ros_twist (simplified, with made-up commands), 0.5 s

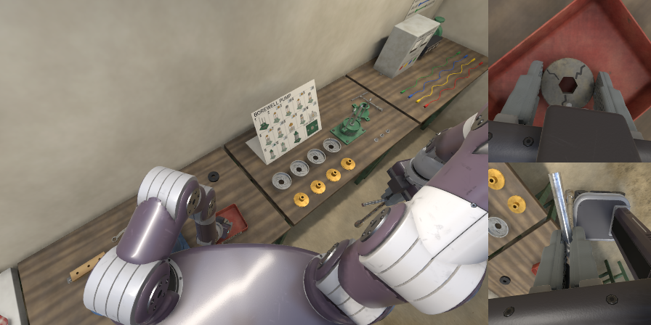R 270 -396 480, 0 0 -100, -98 -21 0, 9. L 359 86 33, 50 -17 -85, -33 -94 0, 57. Base. Camera 13 -3 1060, 55 -1 -84, -1 -100 0

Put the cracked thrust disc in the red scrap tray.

right_twist: {linear: {x: -0.001, y: -0.001, z: 0.000}, angular: {x: 0.00, y: 0.00, z: 0.00}}
right_gripper: {position: 0.000}
left_twist: {linear: {x: -0.001, y: 0.001, z: -0.019}, angular: {x: 0.00, y: 0.00, z: 0.00}}
left_gripper: {position: 0.047}
cmd_vel: {linear: {x: 0.000, y: 0.000}, angular: {z: 0.000}}
